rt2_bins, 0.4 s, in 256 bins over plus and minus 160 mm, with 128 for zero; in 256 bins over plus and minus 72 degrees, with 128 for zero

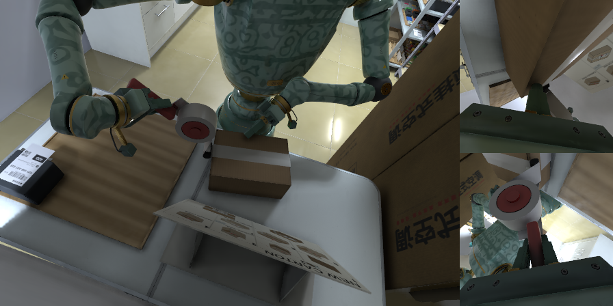R 308 -388 268, -53 69 -49, -20 -66 -72, 22. L 315 -131 118, 32 -79 -53, 73 -15 67, 0. Base. Camera 764 -374 723, -52 22 -82, 23 97 12

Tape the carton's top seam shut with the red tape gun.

0 129 130 116 134 126 128 253 128 128 128 128 128 128 255 128 128 128
